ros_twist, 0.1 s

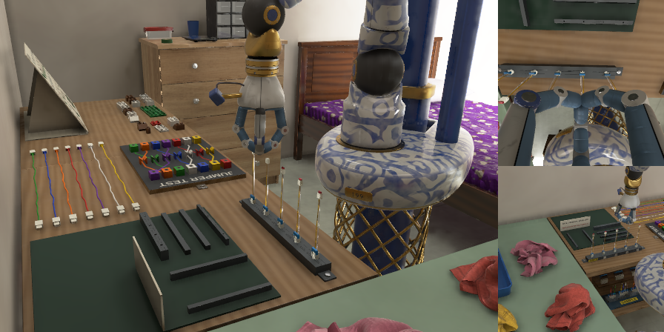R 380 -115 150, 1 0 -100, -87 -49 -1, 0, tips 0 -7 133, 7 4 133, -7 4 134. Camera 1073 298 430, -79 -50 -36, -54 84 1

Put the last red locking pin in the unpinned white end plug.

twist: {linear: {x: -0.038, y: 0.019, z: -0.054}, angular: {x: 0.00, y: 0.00, z: 0.00}}
gripper: {position: 0.000}
thumb: {thumb_x: 0.000, thumb_y: 0.000, thumb_z: 0.000}
index: {index_x: 0.000, index_y: 0.000, index_z: 0.000}
middle: {middle_x: 0.000, middle_y: 0.000, middle_z: 0.000}
